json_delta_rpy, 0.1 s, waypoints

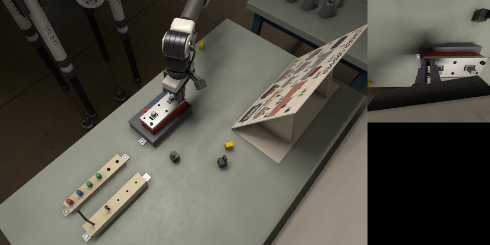R 652 -23 101, 0 0 -100, 21 -98 0, 8. Base. Camera 1019 -389 823, -35 36 -87, 74 67 -2

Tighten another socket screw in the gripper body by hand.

{"arm": {"position": {"x": -0.4, "y": 0.0, "z": 0.5}, "rotation": {"roll": -0.3, "pitch": 0.5, "yaw": -47.9}, "grip": 0.00}, "base": {"forward": 0.6, "left": 0.6, "turn_left": 0.0}}
